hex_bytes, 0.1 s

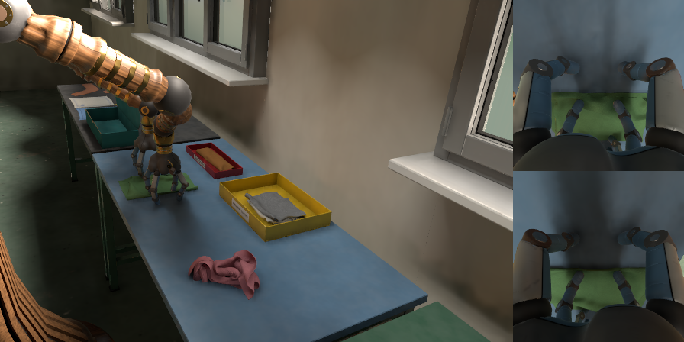R -315 786 1521, 0 100 -1, -94 0 33, 100, tips 0 -60 179, 60 0 179, 0 60 179, -60 0 179. L -421 786 1741, 0 100 0, 33 0 94, 99, tips 0 60 179, 59 0 179, 0 -59 179, -60 0 179. Base. Camera 808, 2 40 92, 100 -6 0

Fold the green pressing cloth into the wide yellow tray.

8007FF8198008008007DC8008008008008008008008008008008008008007FF80C8008008007CF800800800800800800800800800800800800800800800
